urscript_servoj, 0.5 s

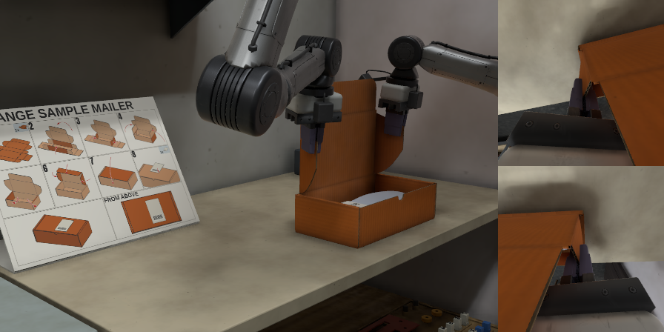R joints -9 22 -28 125 13 -98 14, 296 -167 988, 13 5 -99, 37 -93 0, 2. L joints -4 28 -51 129 8 -99 48, 231 113 987, 13 -2 -99, -16 -99 0, 2. Torso joints 597. Base. Camera -760 857 1193, 84 -51 -20, -52 -85 -1
servoj([-0.1616, 0.3804, -0.4897, 2.1812, 0.2242, -1.7108, 0.2481]) # right
rq_move(249) # right
servoj([-0.0760, 0.4903, -0.8930, 2.2532, 0.1436, -1.7213, 0.8419]) # left
rq_move(249) # left
set_torso([0.597])
set_base([0.000, 0.000, 0.0000])

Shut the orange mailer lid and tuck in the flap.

servoj([-0.5260, 0.4014, -0.4573, 2.1946, -0.1591, -1.0069, 0.4876]) # right
rq_move(255) # right
servoj([-0.2373, 0.3678, -0.9542, 2.2017, -0.3345, -1.6549, 1.2813]) # left
rq_move(254) # left
set_base([0.000, 0.000, 0.0001])
